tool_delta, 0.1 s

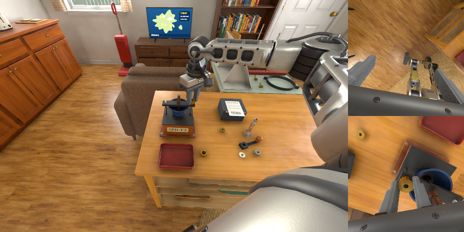R 79 362 450, 0 100 0, -82 0 -58, 26. L -426 122 127, 0 100 0, 89 0 45, 110. Base. Head -27 46. Camera 549, 0 72 70, 100 0 0

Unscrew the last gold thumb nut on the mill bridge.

R500500500500500500510 B500500500
